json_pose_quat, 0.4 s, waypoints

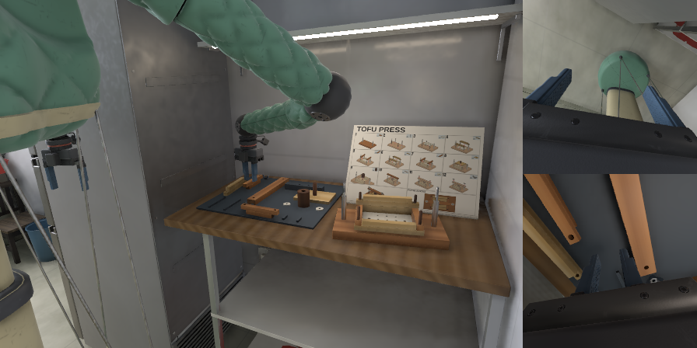R 770 -240 880, 0 0 -100, -38 -92 0, 30. L 366 229 965, 0 0 -100, 0 -100 0, 110. Base. Camera -425 -631 1265, 92 27 -28, 26 -96 -5
{"right": {"position": [0.770, -0.240, 0.880], "rotation": [0.001, 0.981, -0.196, -0.001], "gripper": 0.030}, "left": {"position": [0.366, 0.229, 0.965], "rotation": [0.000, 1.000, 0.000, -0.001], "gripper": 0.110}, "base": [0.000, 0.000, 0.000]}

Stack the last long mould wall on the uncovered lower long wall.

{"right": {"position": [0.805, -0.144, 0.865], "rotation": [0.001, 0.997, -0.077, 0.000]}, "left": {"position": [0.367, 0.230, 0.964]}}
